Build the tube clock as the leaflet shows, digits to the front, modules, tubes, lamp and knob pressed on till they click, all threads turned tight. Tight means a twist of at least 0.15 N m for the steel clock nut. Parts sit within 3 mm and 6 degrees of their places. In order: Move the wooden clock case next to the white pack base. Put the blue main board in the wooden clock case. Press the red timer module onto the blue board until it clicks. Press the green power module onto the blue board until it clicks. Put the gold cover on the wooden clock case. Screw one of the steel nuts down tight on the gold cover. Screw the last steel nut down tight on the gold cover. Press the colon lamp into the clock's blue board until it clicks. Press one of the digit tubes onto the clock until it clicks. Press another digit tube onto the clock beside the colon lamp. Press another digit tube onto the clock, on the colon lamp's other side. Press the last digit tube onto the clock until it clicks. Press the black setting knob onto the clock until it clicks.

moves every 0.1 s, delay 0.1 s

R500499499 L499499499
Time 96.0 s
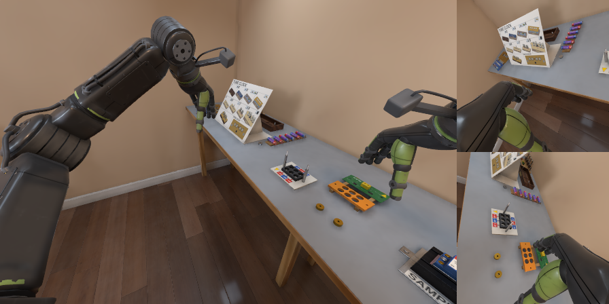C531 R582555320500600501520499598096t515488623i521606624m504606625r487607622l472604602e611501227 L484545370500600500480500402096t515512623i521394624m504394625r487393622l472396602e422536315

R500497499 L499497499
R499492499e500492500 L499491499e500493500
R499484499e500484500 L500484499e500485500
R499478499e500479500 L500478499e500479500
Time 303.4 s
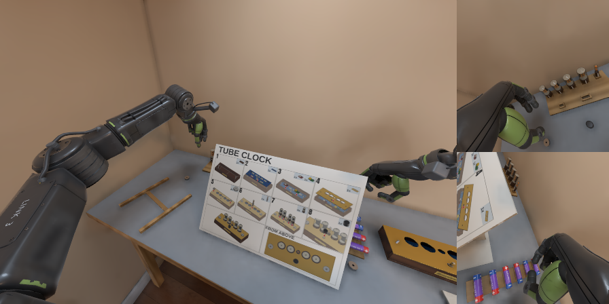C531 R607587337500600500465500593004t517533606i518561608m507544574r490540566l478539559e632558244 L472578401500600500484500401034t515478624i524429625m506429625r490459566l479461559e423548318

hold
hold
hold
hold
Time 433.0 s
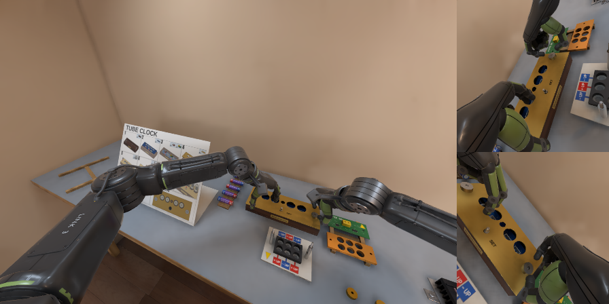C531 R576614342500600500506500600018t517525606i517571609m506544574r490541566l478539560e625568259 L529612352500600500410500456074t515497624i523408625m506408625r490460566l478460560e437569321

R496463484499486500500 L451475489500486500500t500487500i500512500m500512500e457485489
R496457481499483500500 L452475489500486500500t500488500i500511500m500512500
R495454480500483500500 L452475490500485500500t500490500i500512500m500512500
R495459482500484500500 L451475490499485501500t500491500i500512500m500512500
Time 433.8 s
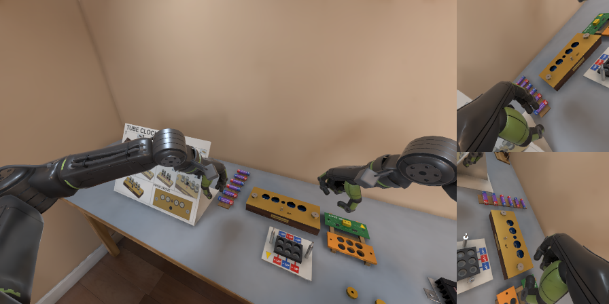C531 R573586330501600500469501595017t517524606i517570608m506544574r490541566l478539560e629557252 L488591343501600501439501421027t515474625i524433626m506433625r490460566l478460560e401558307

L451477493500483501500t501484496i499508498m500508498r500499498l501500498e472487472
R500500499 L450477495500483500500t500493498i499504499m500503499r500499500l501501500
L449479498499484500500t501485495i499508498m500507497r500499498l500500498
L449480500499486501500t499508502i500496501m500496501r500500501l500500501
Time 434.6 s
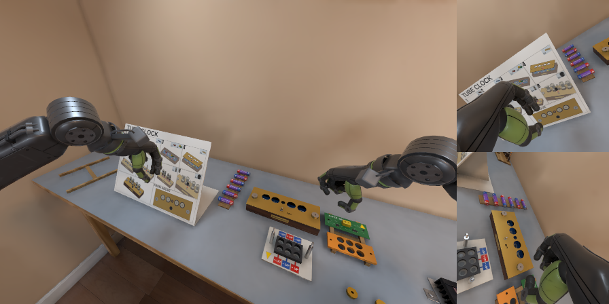C531 R574586331501600500468501595017t517524606i517570608m506544574r490541566l478539560e630557252 L443573342501600500480500402021t515471624i523436625m506435625r490460566l479461560e379554281

L448485509500487501500
L449486510500487500500
L449486510500486500500
L450486510500485501500
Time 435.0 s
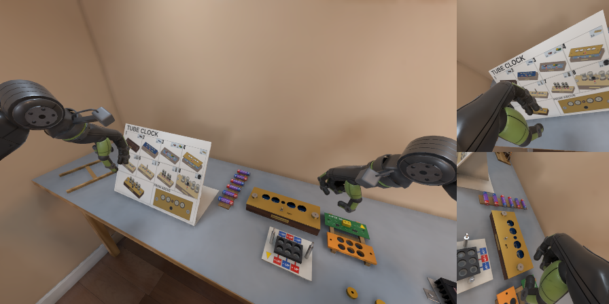C531 R574586331501600500468501595017t517524606i517570608m506544574r490541566l478539560e630557252 L420567347501600500501500400022t515472624i523435625m506435625r490460566l479461560e375555272

L451486511500486501500
L456488510500487500500
L465491507500490500500
L478493504501494501500
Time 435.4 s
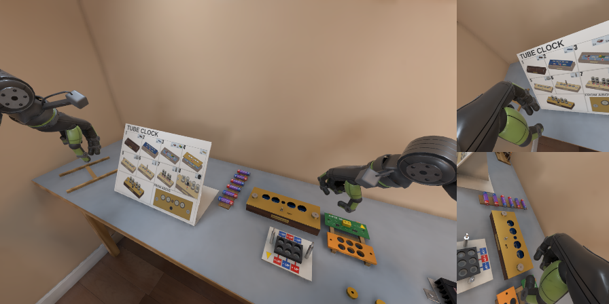C531 R574586331501600500468501595017t517524606i517570608m506544574r490541566l478539560e630557252 L400562351501600499521499402022t515472624i523435625m506435625r490460566l479461560e375555270

L491496501501497501500
hold
hold
hold
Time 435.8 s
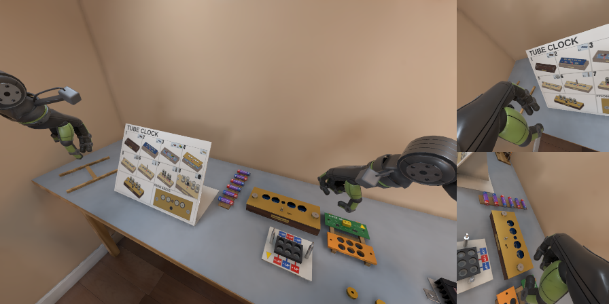C531 R574586331501600500468501595017t517524606i517570608m506544574r490541566l478539560e630557252 L395561352501600500525500403022t515472624i523435625m506435625r490460566l479461560e375554270

hold
R501499498 L502499499
R502498498 L503499498
hold
hold
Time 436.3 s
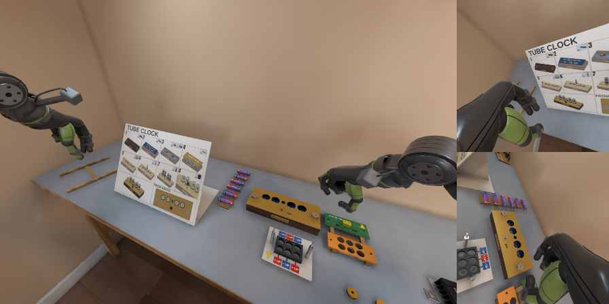C531 R574586330501600500468501595017t517524606i517570608m506544574r490541566l478539560e630557252 L396562352500600500525500403022t515472624i523435625m506435625r490460566l479461560e375554270

L501498499
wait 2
B499504497
B498510493
B496516488
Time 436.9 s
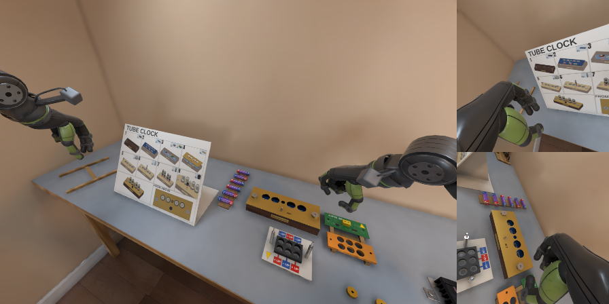C531 R574586330501600500468501595017t517524606i517570608m506544574r490541566l478539560e630557252 L396561352500600500525500403022t515472624i523435625m506435625r490460566l479461560e374554270

B495521484
B493527480
B492532476
B491536473
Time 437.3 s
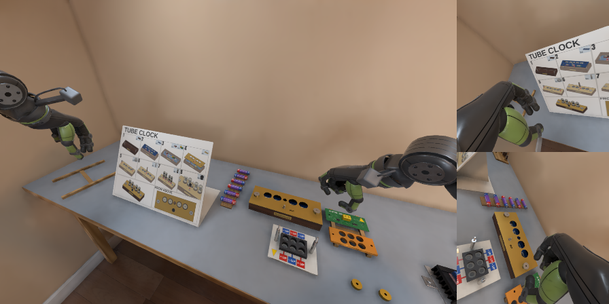C531 R574586330501600500468501595017t517524606i517570608m506544574r490541566l478539560e631557253 L396561352500600500525500403022t515472624i523435625m506435625r490460566l479461560e376554269

R499499499 B491541469
B490545466
B489549463
B488553461
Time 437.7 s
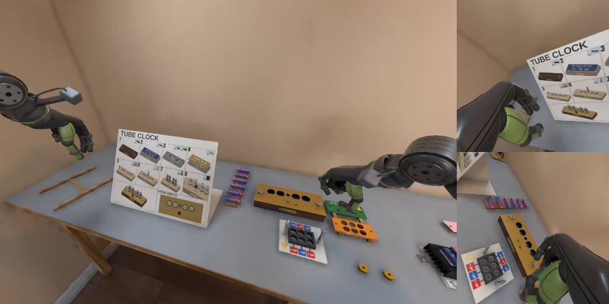C531 R574586330501600500468501595017t517524606i517570608m506544574r490541566l478539560e632557254 L396561352500600500525500403022t515472624i523435625m506435625r490460566l479461560e376554269

B488557458
B487559456
L499500500 B487561454
B487564452
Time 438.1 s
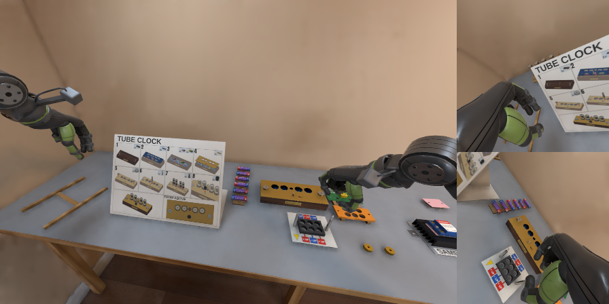C531 R574586330501600500468501595017t517524606i517570608m506544574r490541566l478539560e633557254 L396561352500600500525500403022t515472624i523435625m506435625r490460566l479461560e377554269

B486566450
B486567450
B486567450
B486567450
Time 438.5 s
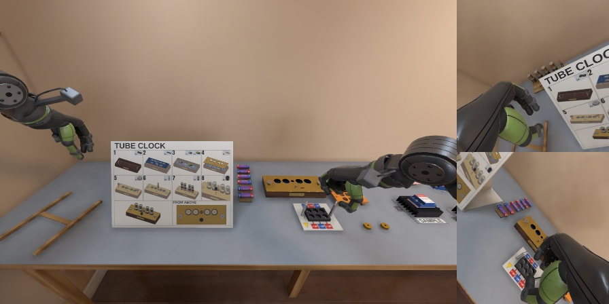C531 R574586330501600500468500595017t517524606i517570608m506544574r490541566l478539560e633557255 L396561352500600500525500403022t515472624i523435625m506435625r490460566l479461560e378554269

B485567450
B486566451
B486564452
B487562453
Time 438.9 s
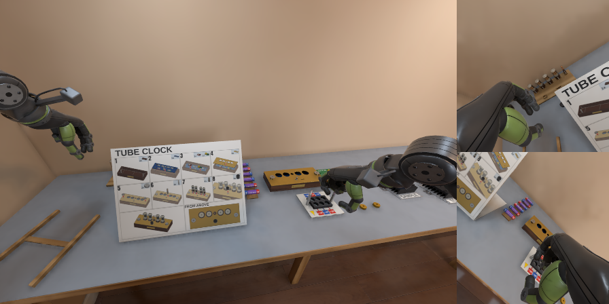C531 R574586330501600500468500595017t517524606i517570608m506544574r490541566l478539560e633557255 L396561352500600500525500403022t515472624i523435625m506435625r490460566l479461560e378554269

B487560454
B488557457
B488554460
B489551462
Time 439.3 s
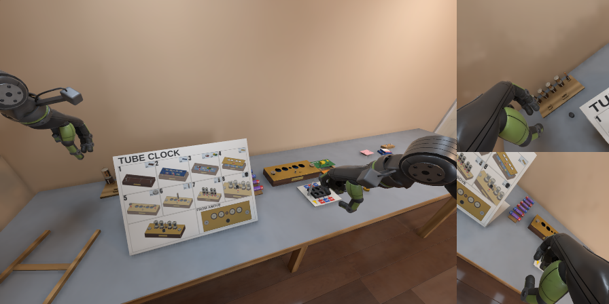C531 R574586330501600500468500595017t517524606i517570608m506544574r490541566l478539560e633557254 L396561352501600500525500403022t515472624i523435625m506435625r490460566l479461560e378554269

B489547465
B490542468
B491538472
B493533475
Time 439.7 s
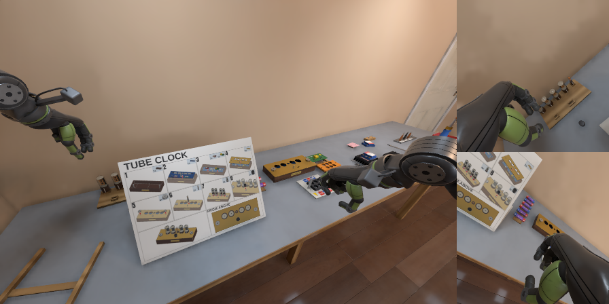C531 R574586330501600500468501595017t517524606i517570608m506544574r490541566l478539560e633557253 L396562352501600500525500403022t515472624i523435625m506435625r490460566l479461560e377554269

B494528479
B494522483
B495517487
B497512491
